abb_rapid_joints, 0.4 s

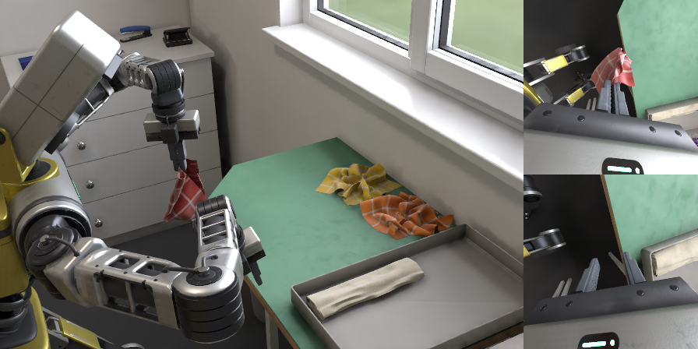R joints 109 61 -112 134 -100 69 -13, 372 -188 67, 26 11 -96, 96 -6 26, 43. L joints 108 32 -79 114 110 -102 -34, 349 87 215, 5 1 -100, 87 -49 4, 4. Torso joints 298. Base. Camera 20 -1078 875, 35 79 -50, 90 -44 -5
T_ROB_R: MoveAbsJ [108.8,60.8,-112.0,133.8,-100.4,69.1,-13.0], vmax, fine, tool0;
T_ROB_R: g_MoveTo 42.6;
T_ROB_L: MoveAbsJ [108.0,32.1,-79.0,114.0,109.7,-102.1,-34.3], vmax, fine, tool0;
T_ROB_L: g_MoveTo 3.5;
Set_torso [298.0];
Set_base [0.0,0.0,0.0];

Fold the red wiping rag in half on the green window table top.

T_ROB_R: MoveAbsJ [107.9,60.4,-110.6,134.6,-103.1,65.5,-6.0], vmax, fine, tool0;
T_ROB_R: g_MoveTo 46.6;
T_ROB_L: MoveAbsJ [109.8,31.8,-81.1,109.8,109.8,-101.6,-52.9], vmax, fine, tool0;
T_ROB_L: g_MoveTo 5.5;
Set_base [0.2,0.0,0.0];
